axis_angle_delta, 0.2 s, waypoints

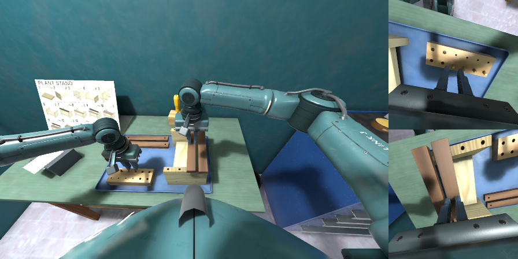R 442 8 167, -1 0 -100, 1 100 0, 12. L 375 251 83, 1 -1 -100, 3 100 -1, 20. Base. Head 0 45. Camera 111 0 560, 71 0 -71, 0 -100 0

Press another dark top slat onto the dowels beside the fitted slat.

right position: -0.1 0.0 -0.8; rotation: -0.33 -0.94 0.10 0.1
base: 0.0 0.0 0.0
